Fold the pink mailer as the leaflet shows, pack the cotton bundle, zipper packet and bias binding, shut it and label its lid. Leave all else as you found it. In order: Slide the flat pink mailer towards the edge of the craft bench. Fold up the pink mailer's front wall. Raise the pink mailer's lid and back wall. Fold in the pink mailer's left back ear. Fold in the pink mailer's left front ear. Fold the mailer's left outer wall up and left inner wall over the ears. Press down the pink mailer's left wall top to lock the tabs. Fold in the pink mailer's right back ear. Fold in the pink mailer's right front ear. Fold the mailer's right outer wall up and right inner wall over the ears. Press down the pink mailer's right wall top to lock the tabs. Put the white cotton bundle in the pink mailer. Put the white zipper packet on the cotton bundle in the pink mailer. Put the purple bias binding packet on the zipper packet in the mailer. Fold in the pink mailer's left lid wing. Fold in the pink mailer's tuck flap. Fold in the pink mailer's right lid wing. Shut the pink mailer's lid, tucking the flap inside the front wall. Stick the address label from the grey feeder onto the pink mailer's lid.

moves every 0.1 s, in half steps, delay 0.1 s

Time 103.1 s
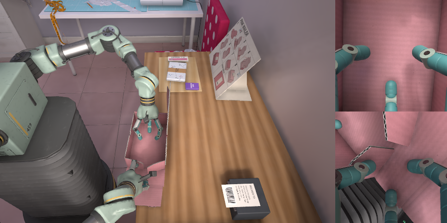C548 R473690343503572569497569428049t500468647i529517647m471516646e420634257 L482690388500591459413480454063t500540646i534480646m467481645e440618466

R496498551500476500500
R498498521
R502498479500512500500t500498500
R503498447498526499500i502500500
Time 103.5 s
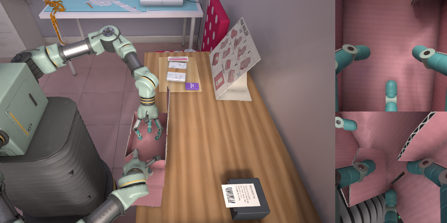C548 R473690353492572569509570429049t500467646i528517646m471516646e428634264 L482690388500591458413479454062t500540646i534480646m467481645e440618466

R493498428497534500500i501500500
R483498430496532499500
R483498455497522500500t500501500
hold
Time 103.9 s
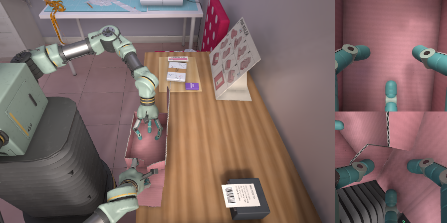C548 R473690341504573569496569427051t500466646i529516646m471516646e419633255 L482690388500591459413480454063t500540646i534480646m467481645e440618466

Lm470481500
hold
hold
Lm470480501
